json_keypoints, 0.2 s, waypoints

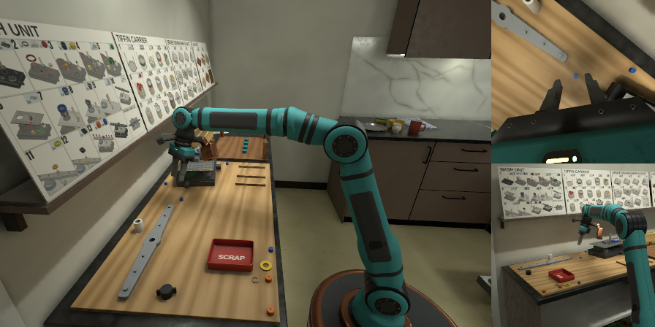R 846 -209 129, 19 19 -96, 71 -70 0, 44. Camera 574 646 579, 1 -91 -42, -100 -2 2
{"arm": {"points": [823.2, -232.3, 244.5, 823.7, -186.7, 129.0, 869.1, -231.6, 129.1]}}

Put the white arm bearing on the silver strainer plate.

{"arm": {"points": [856.7, -121.8, 216.2, 875.2, -72.3, 103.8, 909.9, -126.0, 104.0]}}
